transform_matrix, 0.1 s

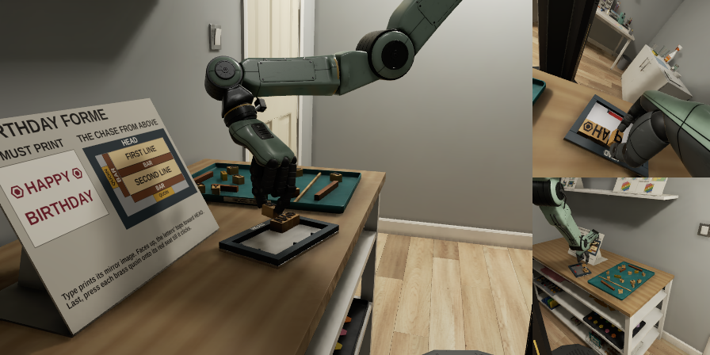R 407 421 69, 5 -1 -100, -97 22 -5, 13, tips 19 34 149, 20 78 150, 8 54 76, -13 51 67. Base. Camera -53 1205 349, 50 -83 -24, -86 -51 0
matrix: -0.217 -0.975 0.050 0.407 -0.976 0.217 -0.006 0.421 -0.005 -0.051 -0.999 0.069; gripper: 0.013; thumb: 0.019 0.034 0.149; index: 0.020 0.078 0.150; middle: 0.008 0.054 0.076; ring: -0.013 0.051 0.067
base: 0.000 0.000 0.000

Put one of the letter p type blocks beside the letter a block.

matrix: -0.114 -0.992 0.051 0.399 -0.993 0.114 -0.001 0.427 -0.004 -0.051 -0.999 0.068; gripper: 0.000; thumb: 0.021 0.044 0.146; index: 0.022 0.067 0.147; middle: 0.008 0.053 0.076; ring: -0.013 0.051 0.068
